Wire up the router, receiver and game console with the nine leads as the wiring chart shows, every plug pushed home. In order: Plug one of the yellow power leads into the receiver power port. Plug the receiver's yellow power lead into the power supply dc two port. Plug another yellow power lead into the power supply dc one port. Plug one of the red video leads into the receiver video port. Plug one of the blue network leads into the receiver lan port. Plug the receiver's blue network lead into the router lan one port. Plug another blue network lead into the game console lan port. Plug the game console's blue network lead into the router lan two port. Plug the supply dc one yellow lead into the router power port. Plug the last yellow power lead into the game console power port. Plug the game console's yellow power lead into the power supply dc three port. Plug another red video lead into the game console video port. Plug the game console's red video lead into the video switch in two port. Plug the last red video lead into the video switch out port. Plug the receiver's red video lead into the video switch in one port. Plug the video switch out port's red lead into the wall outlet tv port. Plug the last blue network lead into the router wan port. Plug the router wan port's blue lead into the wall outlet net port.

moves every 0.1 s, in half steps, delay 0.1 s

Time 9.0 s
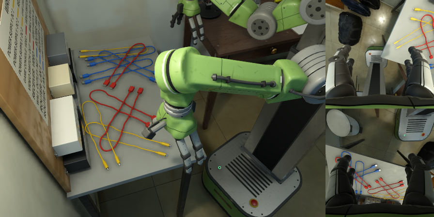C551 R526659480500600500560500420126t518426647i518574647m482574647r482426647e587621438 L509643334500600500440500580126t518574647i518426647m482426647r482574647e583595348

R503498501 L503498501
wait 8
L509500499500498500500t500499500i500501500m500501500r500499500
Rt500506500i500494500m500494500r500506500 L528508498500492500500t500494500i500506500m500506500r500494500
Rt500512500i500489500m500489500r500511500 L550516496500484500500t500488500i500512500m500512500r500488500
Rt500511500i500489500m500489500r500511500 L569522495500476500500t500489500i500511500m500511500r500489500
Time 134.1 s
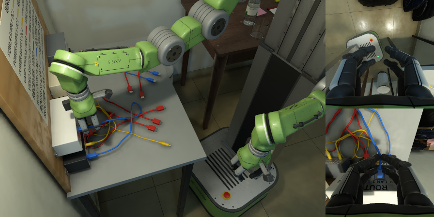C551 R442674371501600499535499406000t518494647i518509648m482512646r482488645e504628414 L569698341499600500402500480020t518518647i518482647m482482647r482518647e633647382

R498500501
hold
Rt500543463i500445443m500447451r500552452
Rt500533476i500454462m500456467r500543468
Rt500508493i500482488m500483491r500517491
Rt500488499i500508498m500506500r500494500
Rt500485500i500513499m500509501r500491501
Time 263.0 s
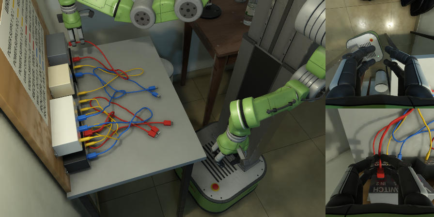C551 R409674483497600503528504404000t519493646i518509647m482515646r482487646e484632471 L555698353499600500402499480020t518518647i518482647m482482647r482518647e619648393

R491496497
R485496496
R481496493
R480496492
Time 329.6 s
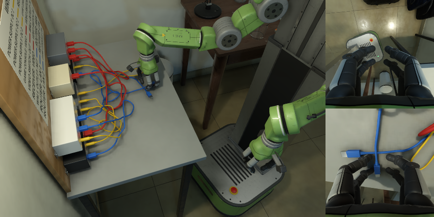C551 R485707452500600500448500585030t519477647i518522647m482522646r482478647e562646457 L580698348499600500402499480020t518518647i518482647m482482647r482518647e644646389

R490504492
R489504491
hold
R498506497m500501500
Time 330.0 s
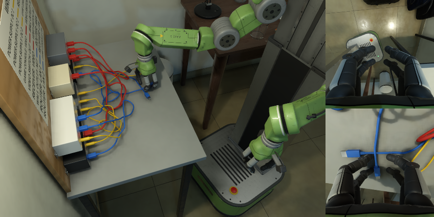C551 R483707450500600500448500585030t519477647i518523647m482524647r482477647e560646457 L580698348499600500402499480020t518518647i518482647m482482647r482518647e644646389

Rr500499500
Ri500502500
hold
hold
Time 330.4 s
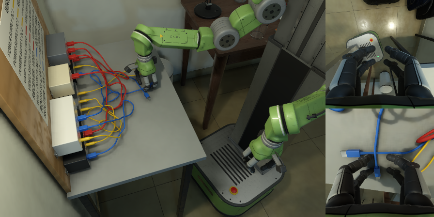C551 R483707450500600500448500585031t519477647i518523647m482524647r482477647e560646457 L580698348499600500402499480020t518518647i518482647m482482647r482518647e644646389

Rt499505500i500495500m500495500r500504500
Rr500505500
Rt500505500
Rt500505500i500495500m500495500r500505500
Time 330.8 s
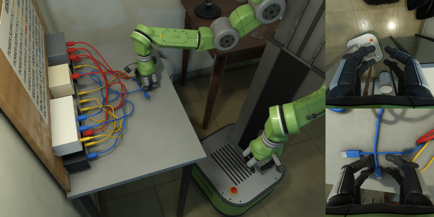C551 R483707450500600500448500585024t518481647i518520647m482521647r482480647e560646457 L580698348499600500402499480020t518518647i518482647m482482647r482518647e644646389

Rt500505500i500495500m500495500r500505500
Rt500505500i500495500m500495500r500505500
Rt500505500i500495500m500495500r500505500
Rt500505500i500495500m500495500r500505500
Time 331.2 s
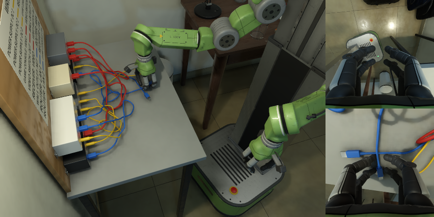C551 R483707450500600500448500585013t518487647i518515647m482516647r482485647e560647457 L580698348499600500402499480020t518518647i518482647m482482647r482518647e644646389

Rt500506500i500495500m500495500r500505500
Rt500506500i500495500m500499500r500501500
Rt500506500i500495500
Rt500506500i500494500
